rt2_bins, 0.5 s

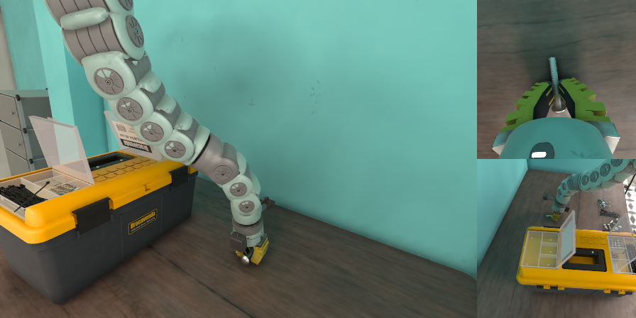R 545 83 15, 18 19 -96, 76 -65 1, 9. Camera 397 -427 434, 19 93 -31, 98 -18 6

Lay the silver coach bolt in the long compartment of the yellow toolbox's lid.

0 129 128 136 128 128 128 251
